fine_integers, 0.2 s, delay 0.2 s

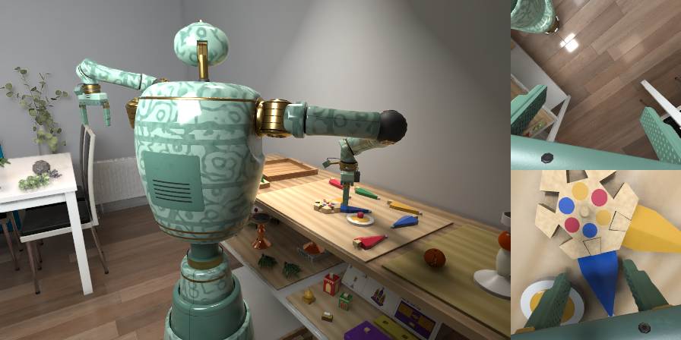R 339 -441 919, 0 0 -100, 100 5 0, 62. L 166 580 1199, 0 0 -100, 0 100 0, 110. Base. Camera -845 -490 1372, 90 32 -28, 33 -94 0
33937,-44082,91930,21655,22754,76,6208,16557,57987,119927,1,-31407,-21,11000,0,0,0

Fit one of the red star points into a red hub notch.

26028,-46440,93661,19215,25617,739,6753,16550,57999,119922,-1,-31413,-16,11000,17,-14,5
